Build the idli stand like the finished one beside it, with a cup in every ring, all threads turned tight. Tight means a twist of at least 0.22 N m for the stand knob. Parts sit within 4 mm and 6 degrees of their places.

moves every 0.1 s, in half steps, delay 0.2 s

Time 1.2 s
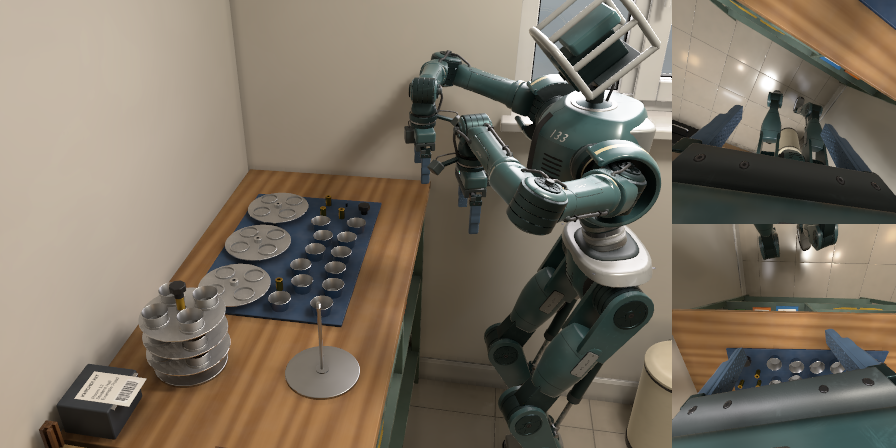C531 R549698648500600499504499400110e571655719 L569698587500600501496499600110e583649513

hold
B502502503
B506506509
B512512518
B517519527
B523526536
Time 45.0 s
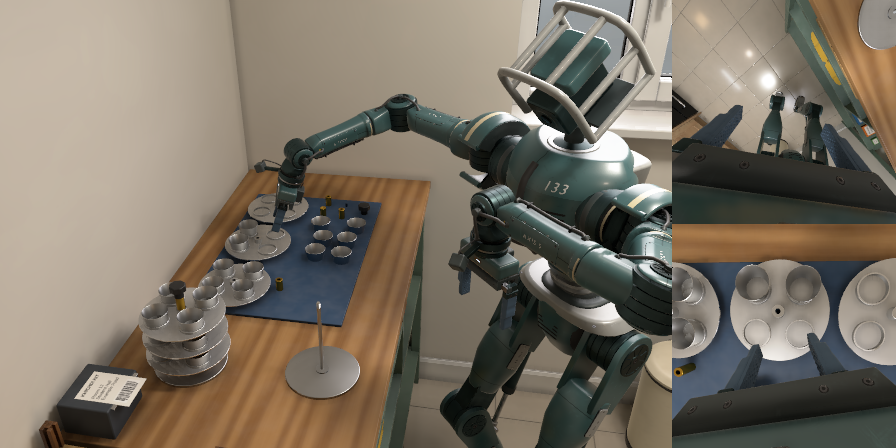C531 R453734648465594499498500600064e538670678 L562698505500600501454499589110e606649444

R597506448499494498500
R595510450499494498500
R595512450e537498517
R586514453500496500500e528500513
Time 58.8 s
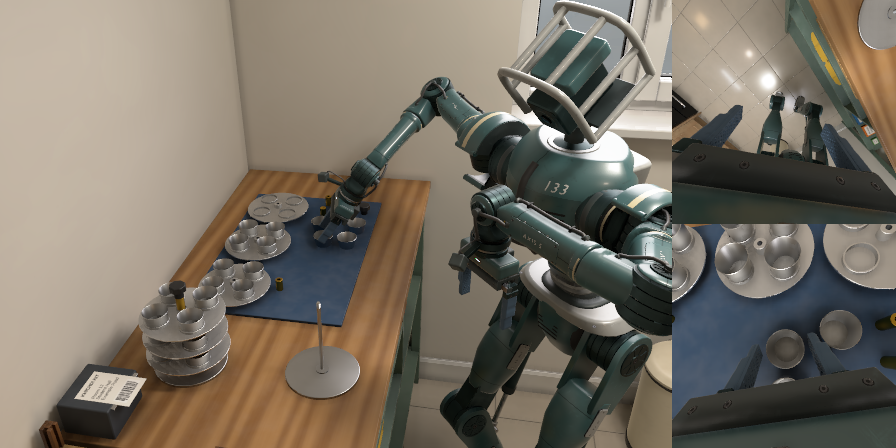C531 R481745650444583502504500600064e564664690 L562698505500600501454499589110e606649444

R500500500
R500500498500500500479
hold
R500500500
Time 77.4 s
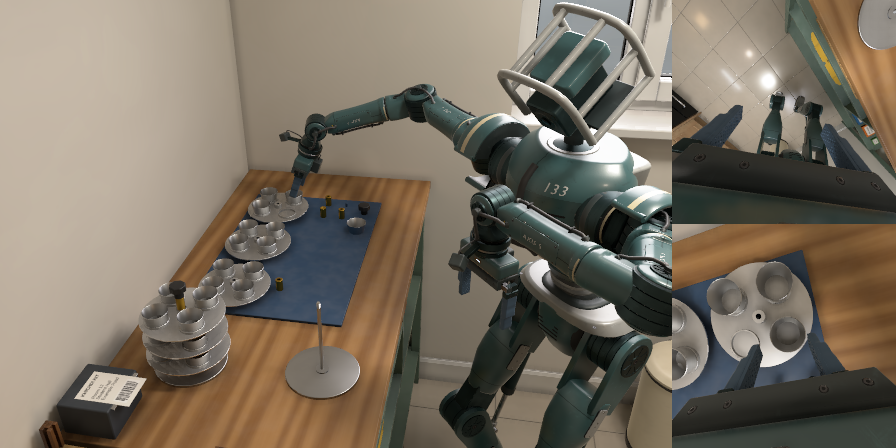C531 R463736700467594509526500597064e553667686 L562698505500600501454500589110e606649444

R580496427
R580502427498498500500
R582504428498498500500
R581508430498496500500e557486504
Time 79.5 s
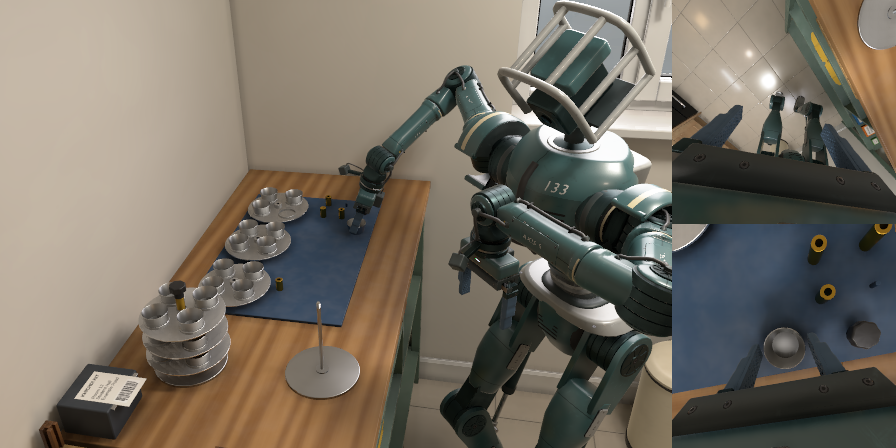C531 R504747665467594507522500598064e580657692 L562698505500600501454499589110e606649444

hold
hold
hold
R500498500
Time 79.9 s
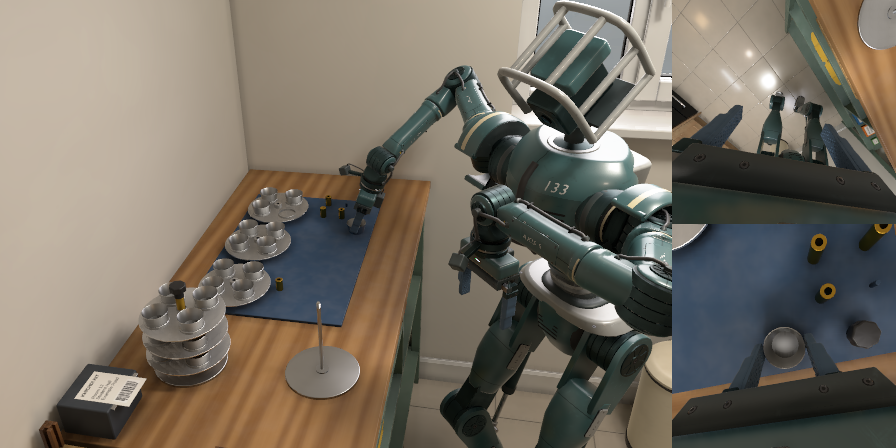C531 R505747665467594508522499598052e580657692 L562698505500600501454499589110e606649444

R500482500500500500491
R496464501e522498501
R482452508
R461450515
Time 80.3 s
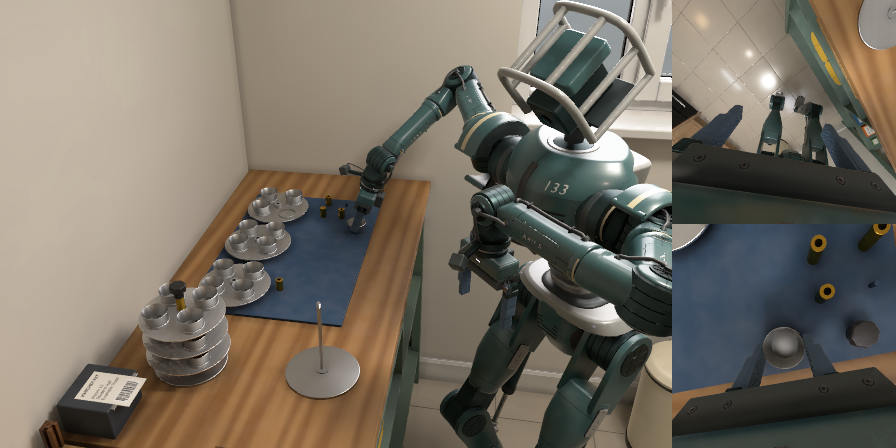C531 R505745665467594508522499598051e582657692 L562698505500600501454500589110e606649444

R433458529500498500500
R410470537
R397480542500496500500
R394486544
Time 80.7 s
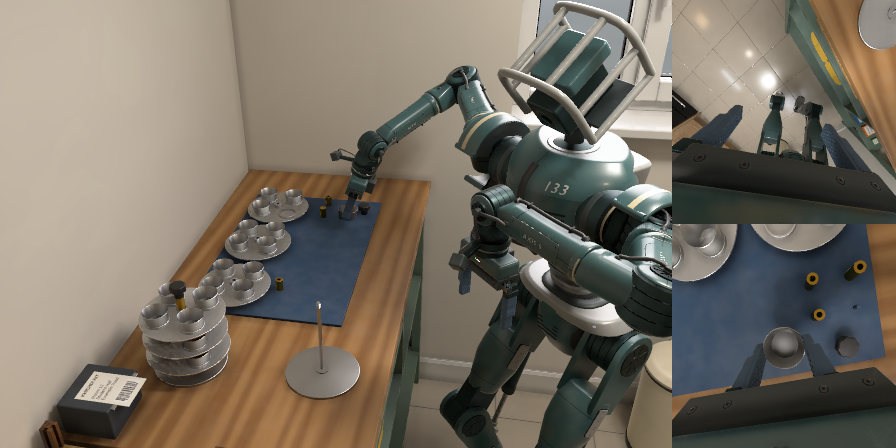C531 R497736668467594508521499598051e580658692 L562698505500600501454499589110e606649444

R396492544
R396496544501496502500
R401502541
R414504538502498500500
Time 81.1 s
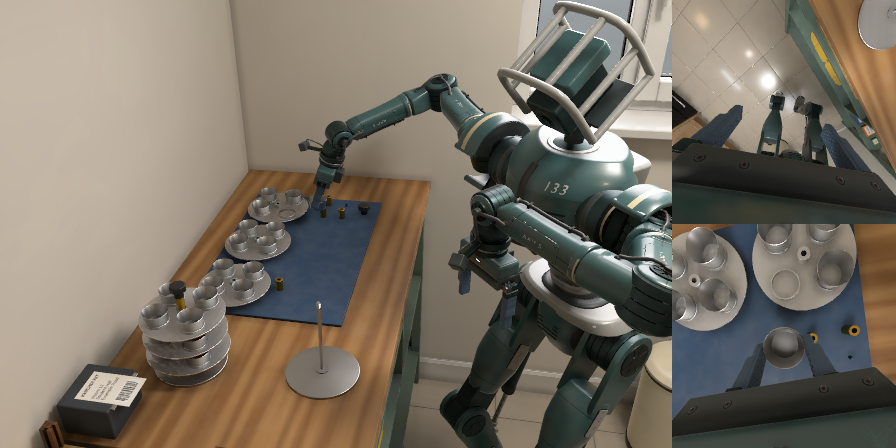C531 R475733676467594506519500598051e564662690 L562698505500600501454499589110e606649444

R435508529502498500500
R458510518
R479508511
hold
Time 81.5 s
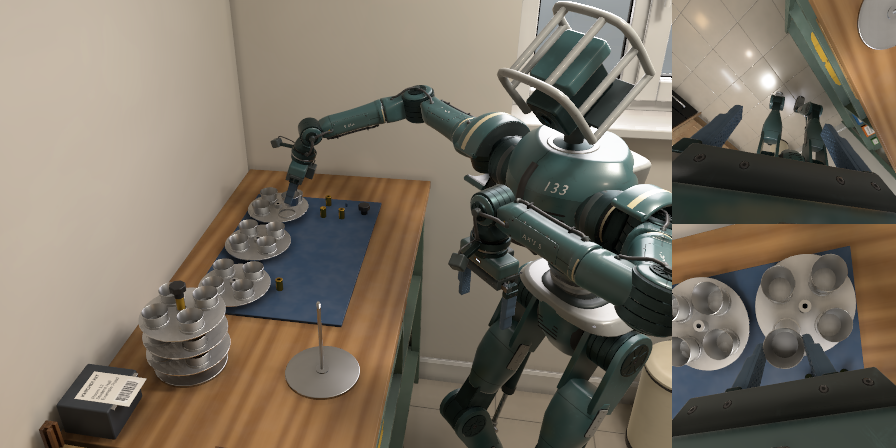C531 R457733684467594506517500599051e549668685 L562698505500600501454499589110e606649444

hold
hold
hold
R502510500
R504522501
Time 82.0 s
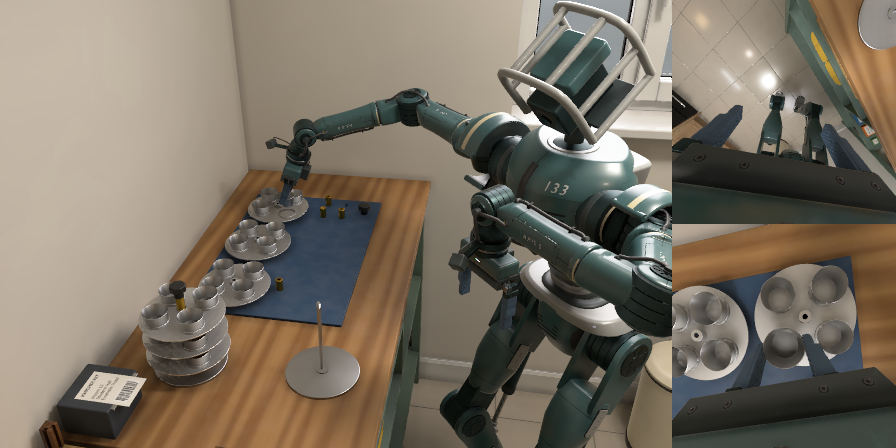C531 R455734685467594506517500599051e547669684 L562698505500600501454499589110e606649444

R504528501
R502526500
R500526500
R500524500
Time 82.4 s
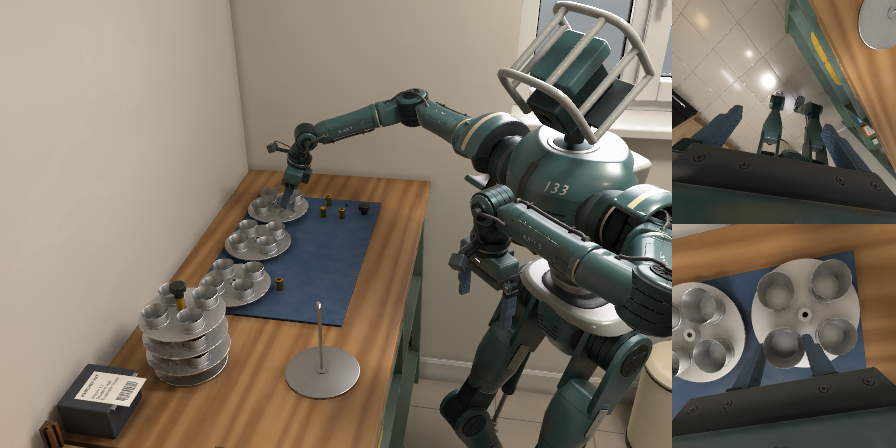C531 R455739685467594506517500599051e546669683 L562698505500600501454499589110e606649444

R500516500
R500508500500500500511
hold
hold
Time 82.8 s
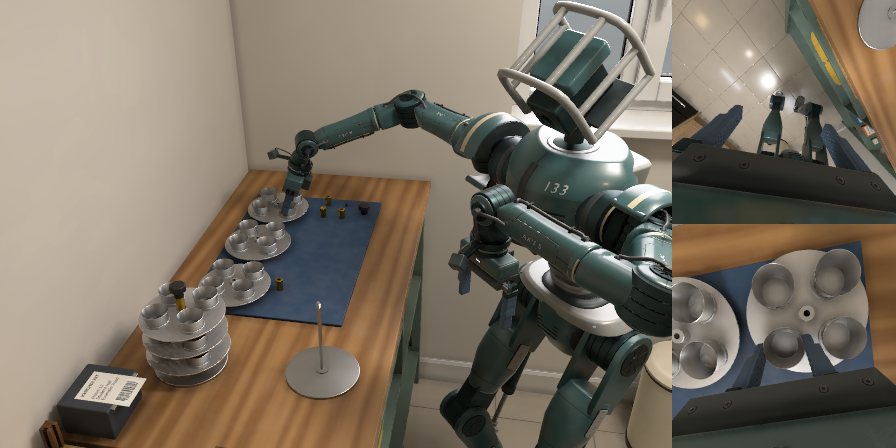C531 R455743685467594506517500599051e546669683 L562698505500600501454499589110e606649444

hold
R500496500
R500484500
R502470500500500502500
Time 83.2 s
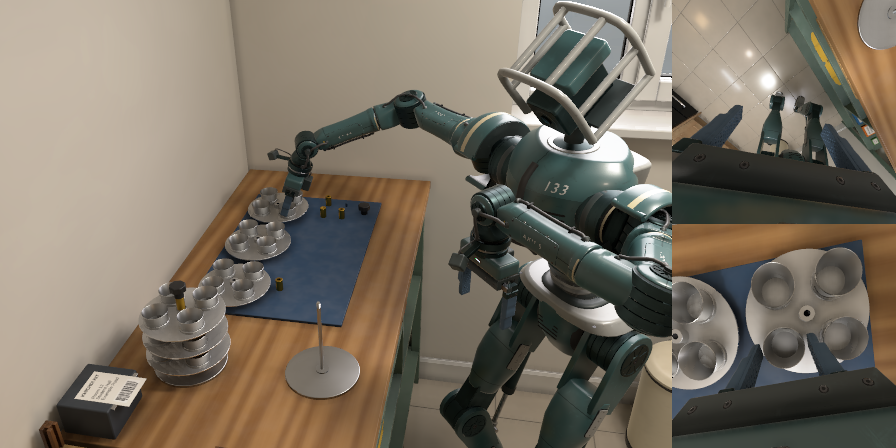C531 R455743685467594506517499599062e545670683 L562698505500600501454499589110e606649444

R514462501500502508500
R530462503502502515465
R548472506505504522500e581478532
R562484507507506529500e596472530
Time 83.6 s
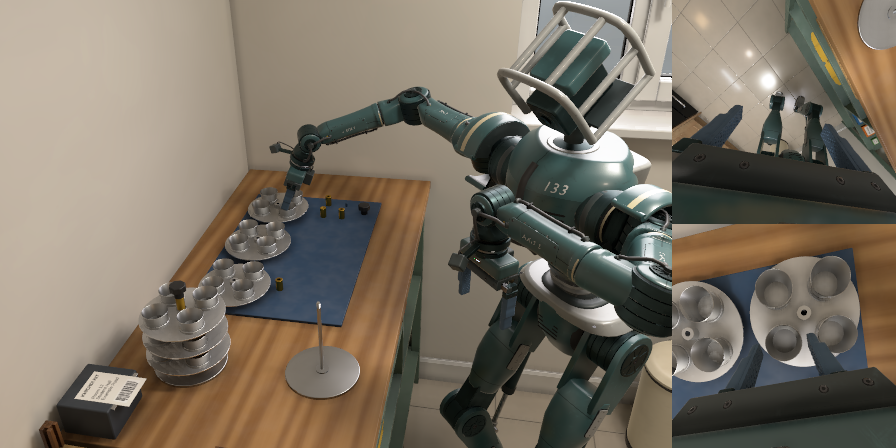C531 R457737685463593507518500598062e549668684 L562698505500600501454500589110e606649444

R568498507506506532500e599466523
R571506505506506532500e593468515
R563512503507506531500e580486510
R553518501506504526500e568504507
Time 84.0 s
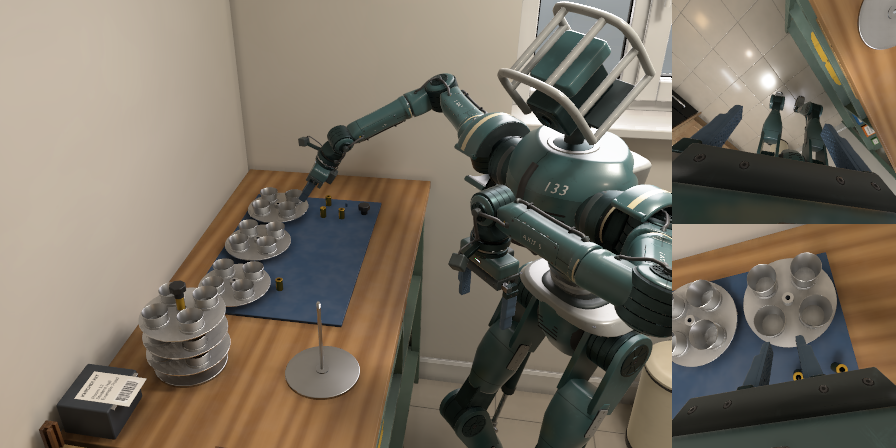C531 R470734687445583513522499598028e567662690 L562699505500600501454500589110e606650444

R537524501504502517500
R522524501501502511500
R510514500
R504506501
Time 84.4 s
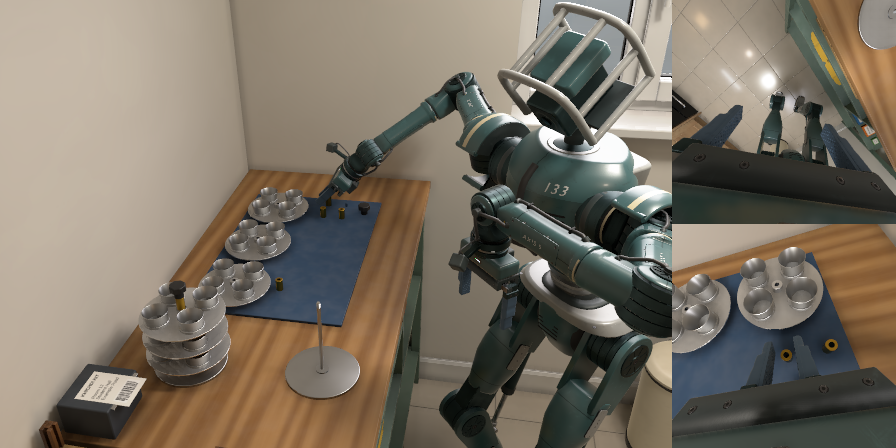C531 R480738688433572518525500597027e581662692 L562698505500600501454499589110e606650444

hold
hold
R499512498
R499522496
R499528496
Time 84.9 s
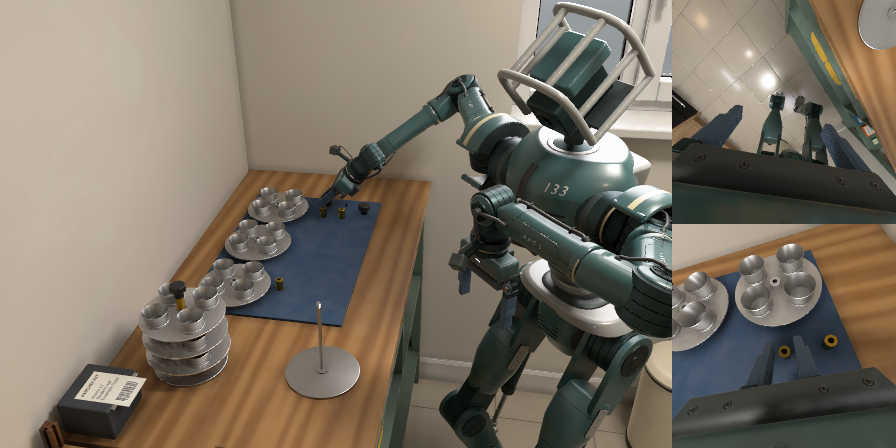C531 R481740688432571518526500597027e582664692 L562698505500600501454499589110e606650444

R498530500
R500530500
R500526500
R500514500
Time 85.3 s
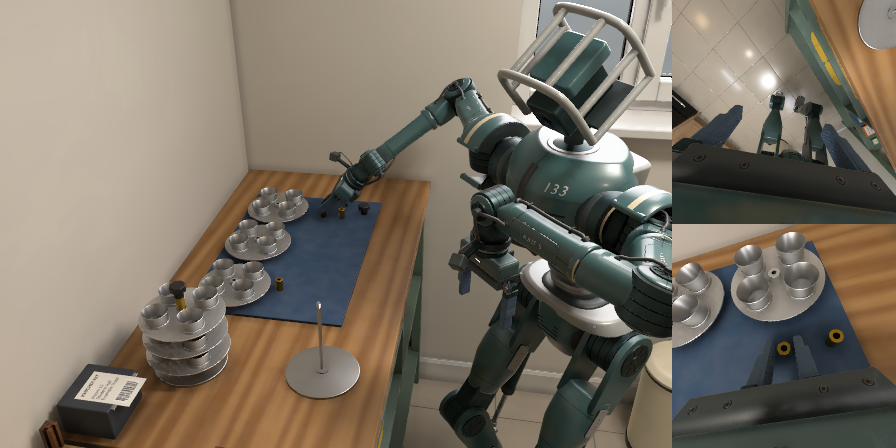C531 R480745687432571518526500597027e580667692 L562698505500600501454499589110e606650444

hold
hold
R500500500500500500473
hold
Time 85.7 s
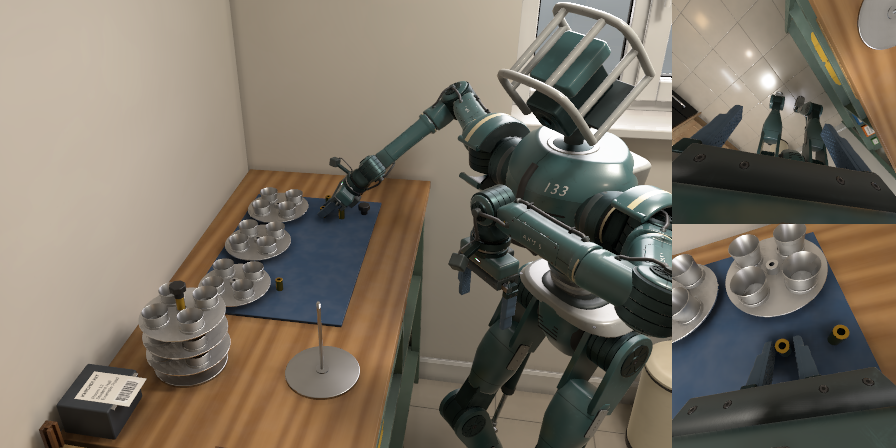C531 R480748687432571518526500597027e579668692 L562698505500600501454499589110e606650444

hold
hold
hold
hold
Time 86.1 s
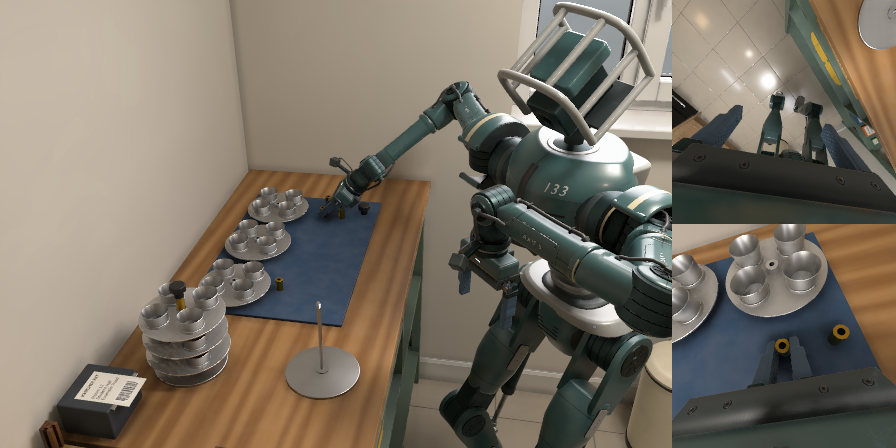C531 R480748687432571518526500597017e579668692 L562698505500600501454499589110e606650444

R500484500
R500470500
R500460500
R500460500
R500472500
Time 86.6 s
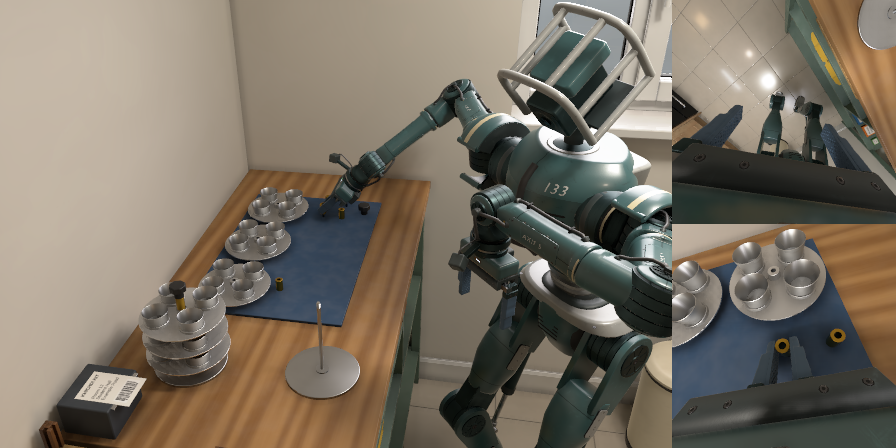C531 R480744687432571518526500597017e580667692 L562698505500600501454500589110e606650444

hold
hold
hold
hold
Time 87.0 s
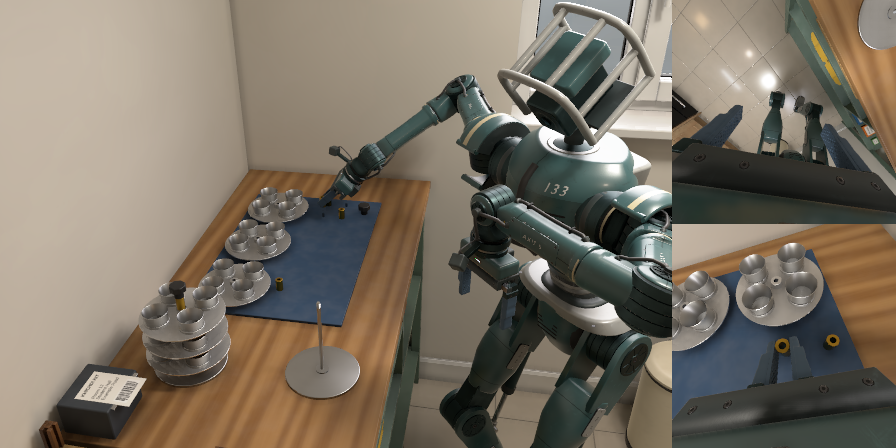C531 R480740687432571518525500597017e582664692 L562698505500600501454500589110e606650444

B500500499
B501503489
B502507472
B503511455
B504512448
B504512451
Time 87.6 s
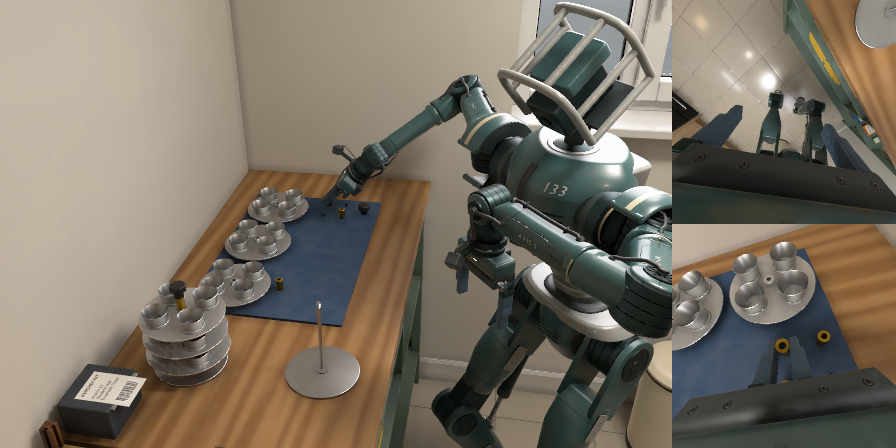C531 R485740691433571520529500596017e586664692 L560698506500600501457500590110e602650443

B503508465
hold
hold
hold
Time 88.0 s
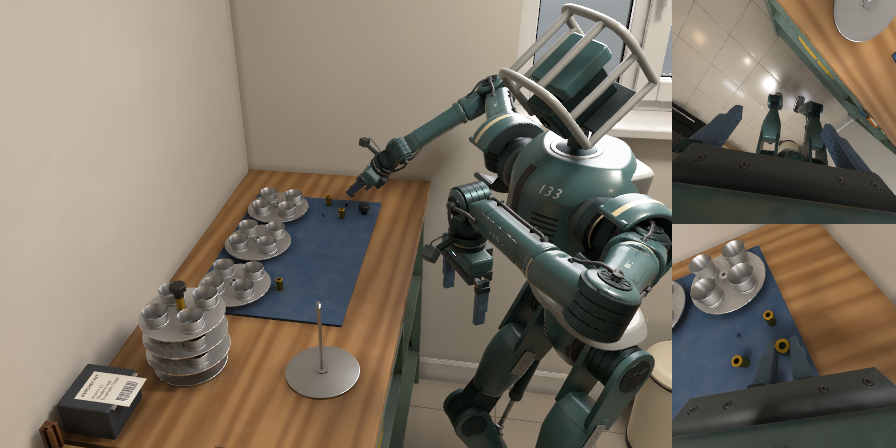C531 R503740703436571529541500591017e604664691 L553698509500600501469500595110e586650442

hold
hold
hold
R492496484500496500500
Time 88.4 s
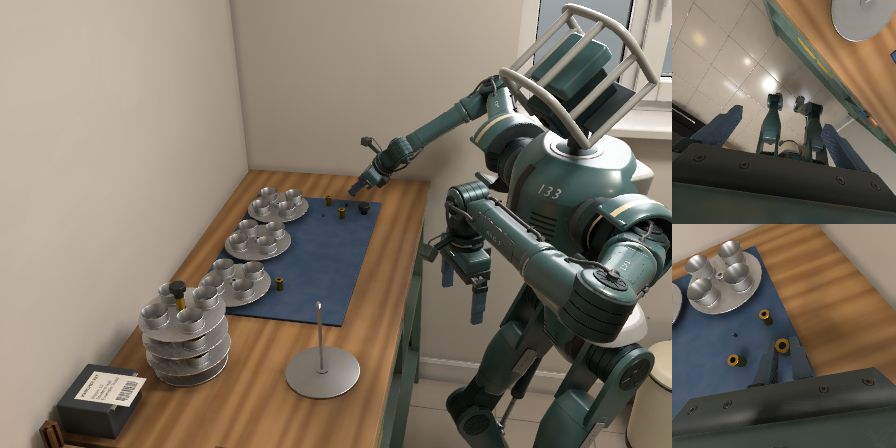C531 R503740703436571529542500591017e604664691 L552698510500600501470499595110e586650442

R484490465500494500500
R473484442500490500500
R467480426500484500500
R463476410500480500500
R463474402500480500500
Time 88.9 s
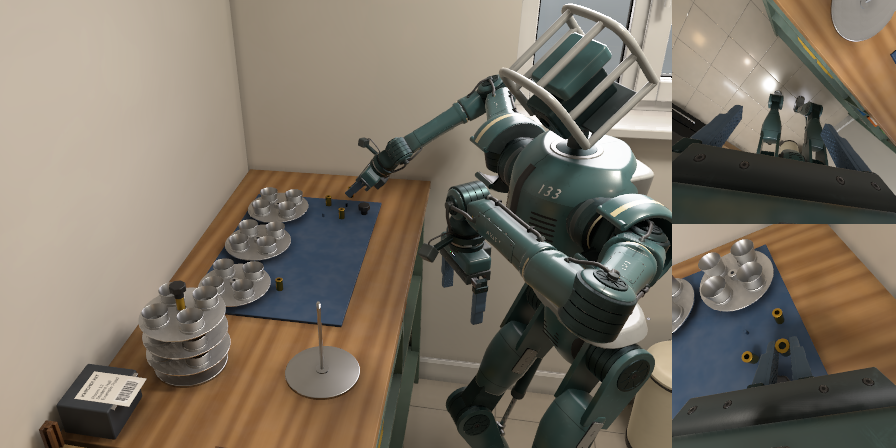C531 R500738697435571527538500593017e602664691 L552698510500600501470500595110e586650442

R464472396500480500500
R468472395500480502500
R471472392498480501500
R473472392498480500500
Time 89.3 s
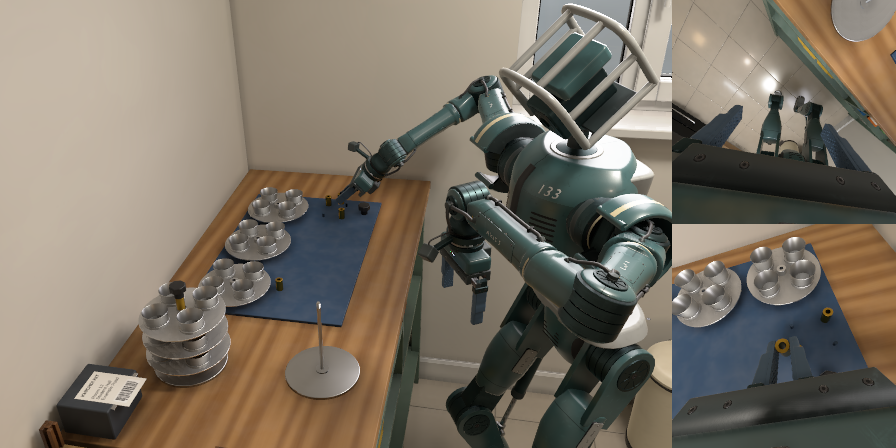C531 R492732674432571516522499597017e593665692 L552698510500600501470500595110e586650442

R475470393500478500500
R478472391500478500500
R482472392500480500500
R483472393500480500500
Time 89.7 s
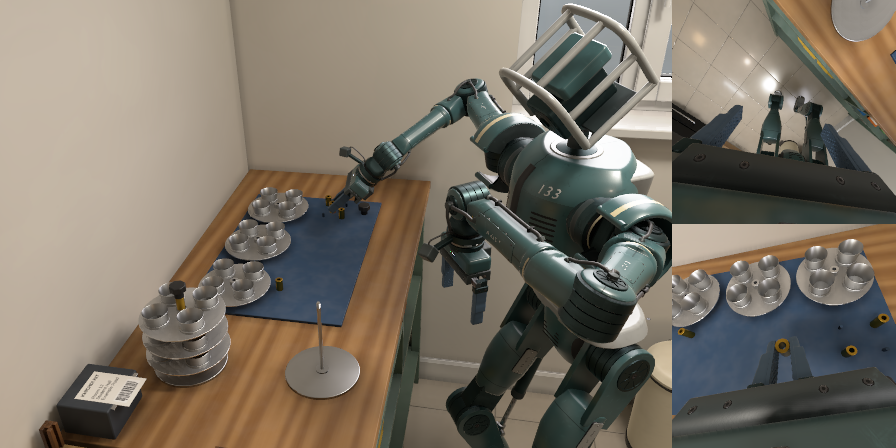C531 R487726651430571505507500600017e582667692 L552698510500600501470500595110e586650442

R486472391500480502500
R488474390500480502500
R491474388500480500500
R493474389498480500500
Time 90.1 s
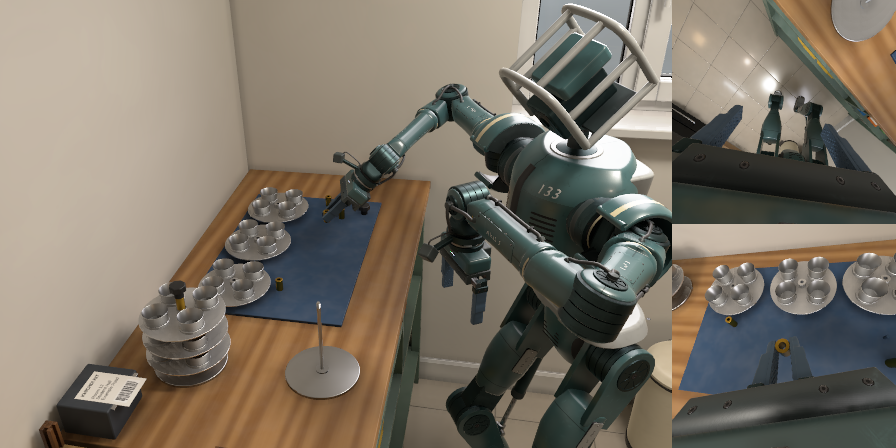C531 R485721631430571496495500600017e572669690 L552698510500600501470500595110e586650442

R497474390498480500500
R499474390500482500500e416502456
R499474390500482502500e418498449
R499474388500482502500e419492445
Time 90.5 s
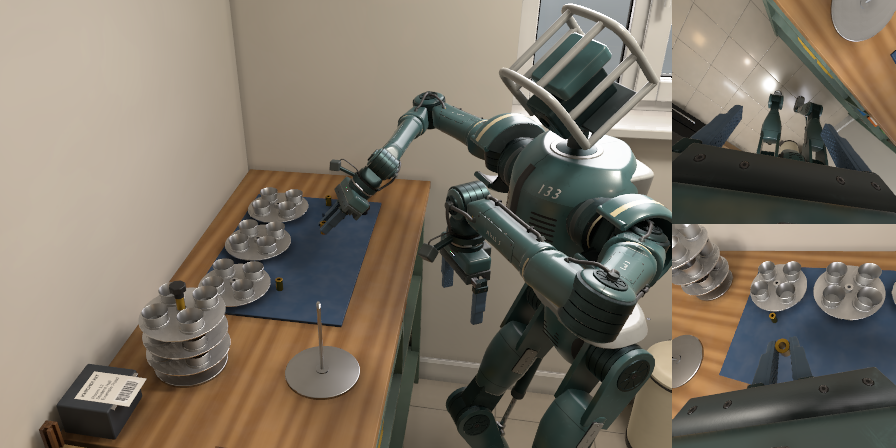C531 R484715608431571486480500598017e555672683 L552698510500600501470500595110e586650442

R503476389500482500500e422496433
R505474390500482500500e427498430
R507476390498482500500e433496423
R509478391498482500500e439492423
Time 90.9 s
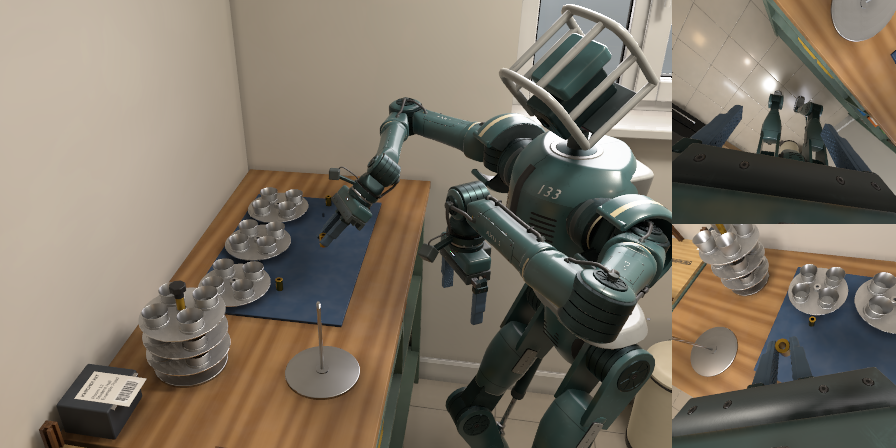C531 R484710585433571478468500595017e538671671 L552698510500600501470500595110e586650442

R509478389500484500500e441490415
R509478391500484502500e450492413
R511478389500486502500e454492410
R512482394500486500500e463492410
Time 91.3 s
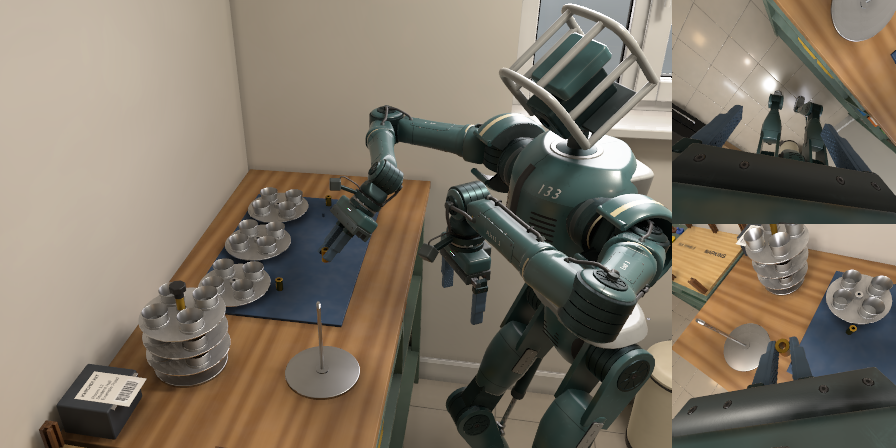C531 R486705562437571469457500590017e525669654 L552698510500600501470500595110e586650442

R510486402500490500500e470488412
R507490413498492500500
R502492435498494501500
R499496454
